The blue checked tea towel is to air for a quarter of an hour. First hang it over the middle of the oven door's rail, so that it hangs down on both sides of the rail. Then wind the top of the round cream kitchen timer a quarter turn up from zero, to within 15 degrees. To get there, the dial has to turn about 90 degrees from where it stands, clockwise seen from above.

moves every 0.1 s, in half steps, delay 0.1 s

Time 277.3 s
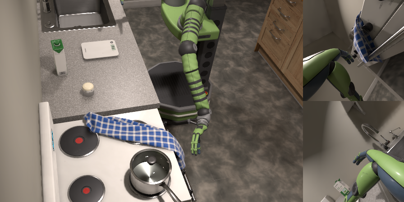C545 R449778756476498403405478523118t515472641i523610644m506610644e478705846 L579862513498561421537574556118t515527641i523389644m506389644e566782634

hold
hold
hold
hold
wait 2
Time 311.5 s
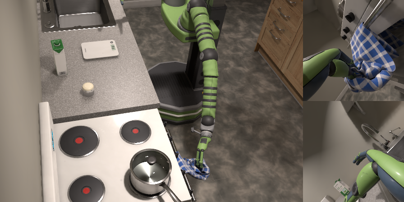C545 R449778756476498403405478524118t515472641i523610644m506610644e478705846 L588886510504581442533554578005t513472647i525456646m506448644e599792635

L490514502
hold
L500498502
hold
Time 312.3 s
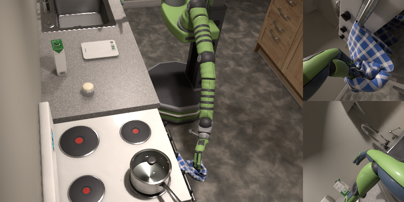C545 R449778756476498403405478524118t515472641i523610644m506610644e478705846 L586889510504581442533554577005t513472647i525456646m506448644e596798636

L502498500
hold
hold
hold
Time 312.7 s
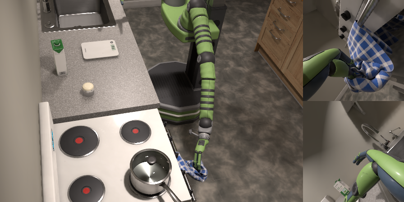C545 R449778756476498403405478524118t515472641i523610644m506610644e478705846 L586889510504581442533554578005t513472647i525456646m506448644e596799636

hold
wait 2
L506474504500500502500
L512452503502500504500
L522422501502500508500
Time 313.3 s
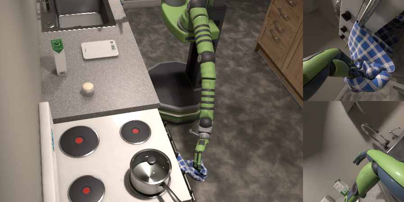C545 R449778756476498403405478524118t515472641i523610644m506610644e478705846 L587887510503581442533554578005t513472647i525456646m506448644e597798636

L526406503505500512500
L530386503505500514500
L532376503507500514500
L524370501507500516500
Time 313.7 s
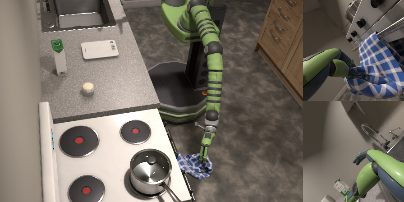C545 R449778756476498403405478524118t515472641i523610644m506610644e478705846 L591870510498583444529554579005t513472647i525456646m506448644e603779633

L516368499507498516500
L498368496505498518500
L484370495505496518500e521410515
L474370493505496520500e517418517
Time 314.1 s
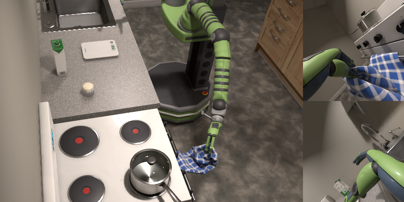C545 R449778756476498403405478524118t515472641i523610644m506610644e478705846 L593847509490584447522554581005t513472647i525456646m506448644e608758634

L472370493507496520500e513424517
L470372491505498520500e507430520
L468374491505496520500e509440518
L460378490505496522500e505450516
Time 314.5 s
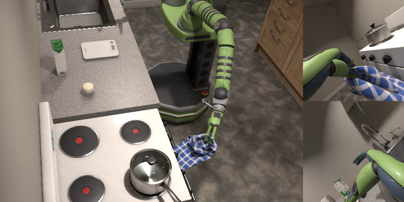C545 R449778756476498403405478523118t515472641i523610644m506610644e478705846 L587824507481584449514554583005t513472647i525456646m506448644e610744637

L447382486505496522500e499460512
L435392483505494524500e486470507
L423400481503494524500e476480499
L415408480503492526500
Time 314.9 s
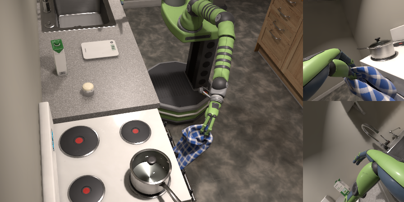C545 R449778756476498403405478524118t515472641i523610644m506610644e478705846 L574802504470582451502552586005t513472647i525456646m506448644e608734639

L411412478503492526500
L407416478503492528500
L405428478503492528500
L407448480503492528500
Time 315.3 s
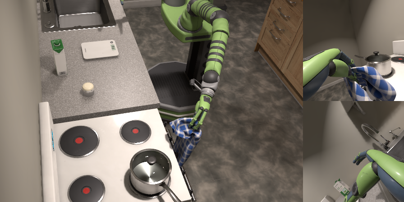C545 R449778756476498403405478524118t515472641i523610644m506610644e478705846 L557787499459577451489549587005t513472647i525456645m506448644e600733638

L409470484501492528500
L411490486501492530500
L413502488501492530500
L422520491501492530500
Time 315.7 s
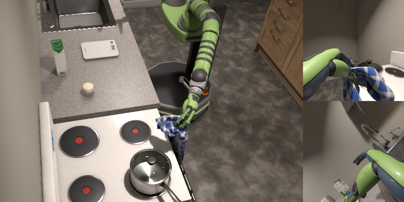C545 R449778756476498403405478524118t515472641i523610644m506610644e478705846 L541784497449570451478544587005t513472647i525456645m506448645e590735637

L434532493501494528500
L450542496499496524500
L466548499499496520500
L480552503499498516500
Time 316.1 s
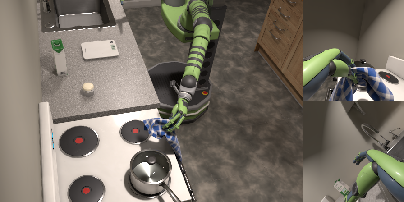C545 R449778756476498403405478524118t515472641i523610644m506610644e478705846 L528791495439561449467538586005t512472647i525456645m506448645e579744634

L488554505499498516500
L496556504499498514500
L500556504499498514500
L506552506499500512500
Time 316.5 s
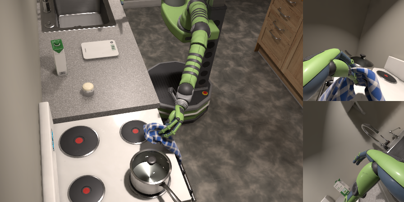C545 R449778756476498403405478524118t515472641i523610644m506610644e478705846 L526800495435555448463536586005t512472647i525456645m506448645e579749633

L510546506498500510500
L510532506498502506500
L506522506498502504500
L504510504
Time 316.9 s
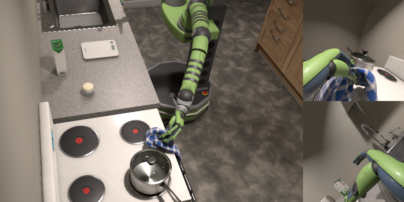C545 R449778756476498403405478523118t515472641i523610644m506610644e478705846 L527808495431551448461534585005t512472647i525456645m506448645e581756632

L500504504500500502500
hold
hold
hold
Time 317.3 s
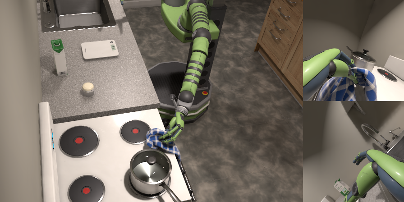C545 R449778756476498403405478524118t515472641i523610644m506610644e478705846 L528810496431550448461534585005t512472647i525456645m506448645e581758631

hold
hold
hold
hold
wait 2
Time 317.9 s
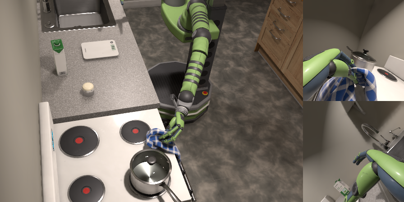C545 R449778756476498403405478524118t515472641i523610644m506610644e478705846 L528810496431551448461534586005t512472647i525456645m506448645e581758631

hold
hold
L510498502
L518502501498502500500
L528508501
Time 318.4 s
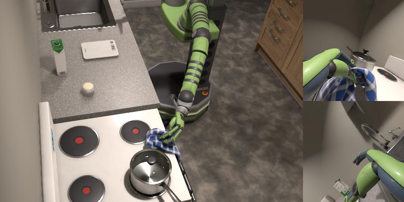C545 R449778756476498403405478524118t515472641i523610644m506610644e478705846 L528810495431551448461534586005t512472647i525456645m506448645e582758631

L534512501498504500500
L540514500498504498500
L546514498498504496500
L552512496498506494500
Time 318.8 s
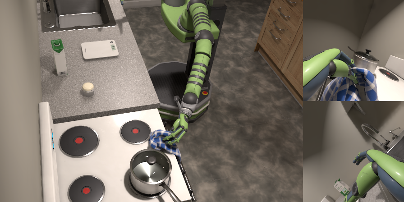C545 R449778756476498403405478524118t515472641i523610644m506610644e478705846 L533812495430550449463535586005t512472647i525456645m506448645e586761631

L558510495500506492500
L562510495499506488500
L566506495499506486500
L570508497499506480500
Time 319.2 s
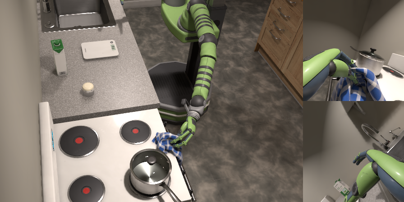C545 R449778756476498403405478523118t515472641i523610644m506610644e478705846 L543815494431554451467537587005t512472647i525456645m506448645e592766631

L574510501499508476500
L582514508499508468500
L591516516498508460500
L595520524498506456500
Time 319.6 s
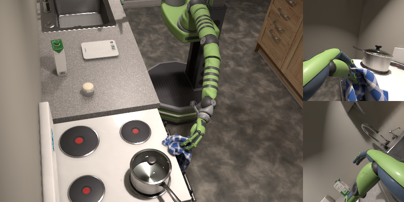C545 R449778756476498403405478524118t515472641i523610644m506610644e478705846 L557818493438563454477542588005t512472647i525456645m506448645e595767631

L595522526498506454500
L589536530496506456500
L583552530494506456500
L578572535494506456500
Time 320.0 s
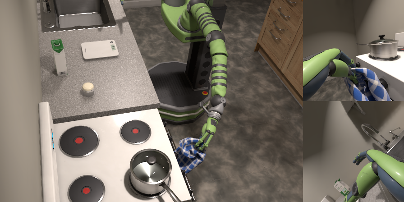C545 R449778756476498403405478524118t515472641i523610644m506610644e478705846 L574824496456577454493548587005t513472647i525456645m506448645e602760632

L570582535492504456500
L564590535492504458500
L558596535492504460500
L541600532492504464500
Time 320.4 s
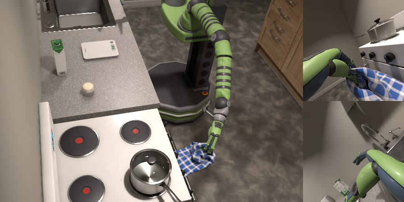C545 R449778756476498403405478524118t515472641i523610644m506610644e478705846 L589839502476584451508552585005t513472647i525456645m506448645e609761634

L525602529493502468500
L509602526491502472500
L503604526493502476500
L495604524493502480500
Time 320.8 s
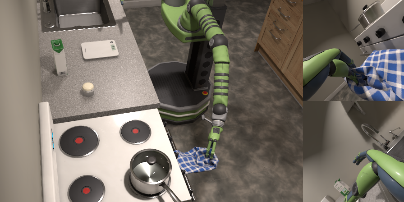C545 R449778756476498403405478524118t515472641i523610644m506610644e478705846 L595858506492585447521553582005t513472647i525456645m506448645e607768633

L489600521493502482500
L479590515493502486500
L474580511496502490500
L470566507498502494500
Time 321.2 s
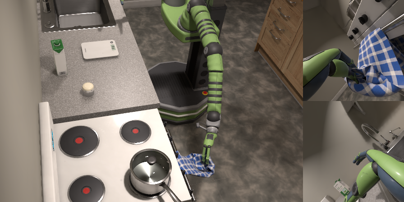C545 R449778756476498403405478524118t515472641i523610644m506610644e478705846 L594876510501583444528554580005t513472647i525456645m506448645e602782633

L472556505498502496500
L478542505
L482530505
L490514502
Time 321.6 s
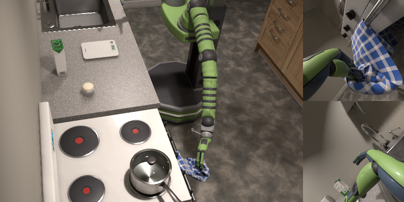C545 R449778756476498403405478524118t515472641i523610644m506610644e478705846 L589888510502582443530554579005t513472647i525456645m506448645e597796635

hold
L502498502
hold
hold
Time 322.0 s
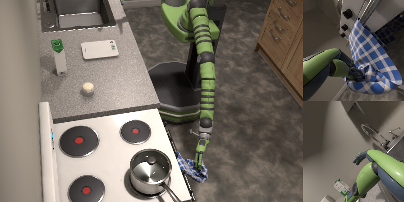C545 R449778756476498403405478524118t515472641i523610644m506610644e478705846 L587890510502582443530554579005t513472647i525456645m506448645e596799636

hold
hold
hold
hold
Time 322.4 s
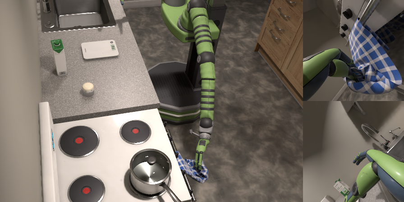C545 R449778756476498403405478524118t515472641i523610644m506610644e478705846 L588890510502582443530554579005t513472647i525456645m506448645e596799636

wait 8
L502488504498496504500
L506476504498490510500
L512460505497484518500
L516450505495478524500
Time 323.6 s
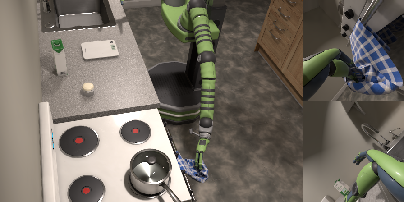C545 R449778756476498403405478524118t515472641i523610644m506610644e478705846 L588889511502582442527555579005t513472647i525456645m506448645e597797635

L518444507495474528500
L516440507495470532500
L518436507495470532500
L520436507493470532500e526440499
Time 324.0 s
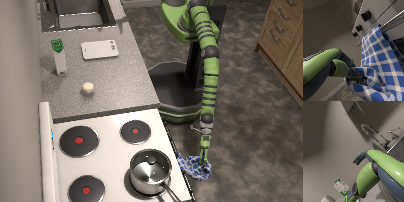C545 R449778756476498403405478524118t515472641i523610644m506610644e478705846 L590879511497580440505560580005t512472647i525456645m506448645e600785633

L520436507493470532500e522444499
L518436507494470534500e520448499
L516432507494470534500e516446499
L514430505494472536500
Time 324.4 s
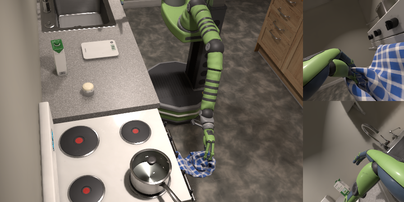C545 R449778756476498403405478524118t515472641i523610644m506610644e478705846 L594868512492576436477561576004t512471647i525456645m506448645e604774633

L510426506492476536500
L508424504492480538500
L502420502490484540500
L500416500490486542500
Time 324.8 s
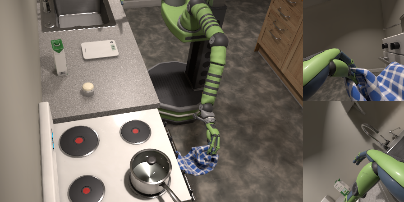C545 R449778756476498403405478524118t515472641i523610644m506610644e478705846 L595855512486571431452556567004t511471647i525456645m506448645e608764633

L498416498488486543500
L498416498488486543500
L498416500488486543500
L498416500488488543500e525460515
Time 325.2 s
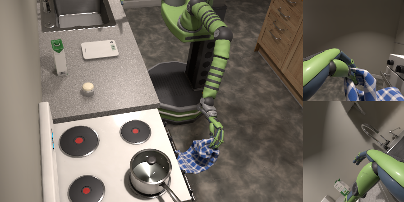C545 R449778756476498403405478524118t515472641i523610644m506610644e478705846 L594840511475561425432545559004t511471647i525457645m506448645e612755635

L496418498490488542500e525464515
L492418498490488542500
L484418497490490542500
L480420495488492543500
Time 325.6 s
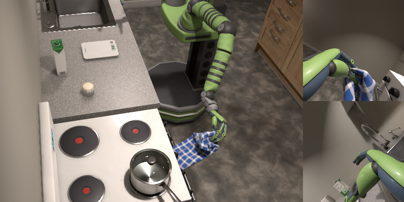C545 R449778756476498403405478524118t515472641i523610644m506610644e478705846 L592823510466546418417525549004t510471647i525457645m506448645e616746638

L470422491490496544500
L463422488490498544500
L457422486490498544500
L455422486490498544500
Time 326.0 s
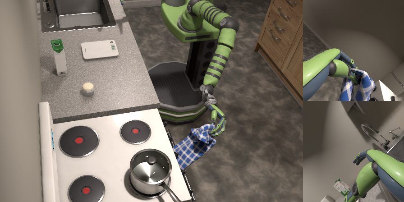C545 R449778756476498403405478524118t515472641i523610644m506610644e478705846 L587810509458532415411507546004t510471647i525457645m506447645e617742639

L451424486490500544500e502494504
L451424486490500544500e502498502
L449426486492500544500e500502500
L447428484492500544500e492504496
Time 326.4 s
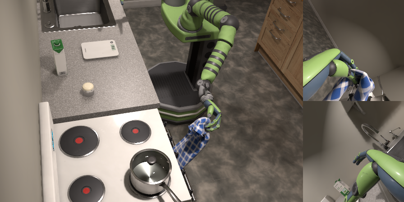C545 R449778756476498403405478524118t515472641i523610644m506610644e478705846 L578796505453514413412485545004t510471647i525457645m506447645e617740640

L443434482494502544500
L437440481494504546500
L429446479496506546500
L421450477498506546500m500513493
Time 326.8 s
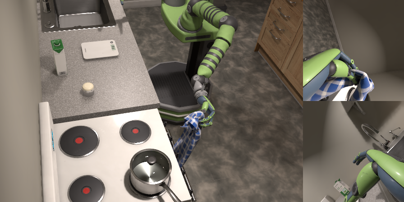C545 R449778756476498403405478524118t515472641i523610644m506610644e478705846 L567783502450497413420462547003t509471647i525457645m506447645e615741639

L419454478498508544500
L417456478500508544500
L425462479500508540500
L433466481500506536500
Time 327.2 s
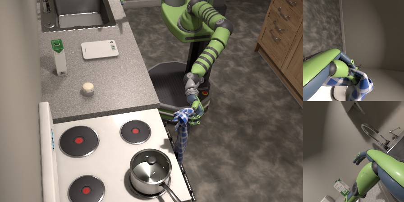C545 R449778756476498403405478524118t515472641i523610644m506610644e478705846 L552774497450482416436442551003t509471647i525457645m507447645e609746636

L449472486499504528500
L464478490499504522500
L480484497
hold
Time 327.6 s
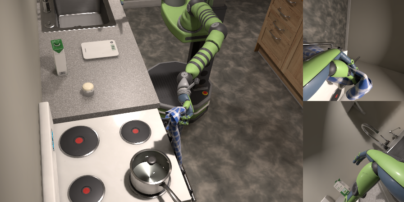C545 R449778756476498403405478524118t515472641i523610644m506610644e478705846 L542769494451472417450431552003t509471647i525457645m508447645e602750634

hold
L502496502500500500500
hold
hold
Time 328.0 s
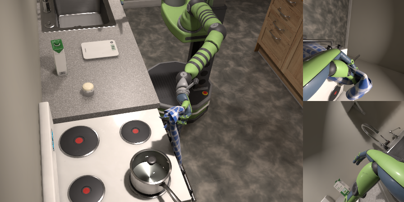C545 R449778756476498403405478524118t515472641i523610644m506610644e478705846 L541768494451471417452430553003t509471647i525457645m508447645e601750634

L500496504
hold
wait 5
L502506502
L502516502502500500500
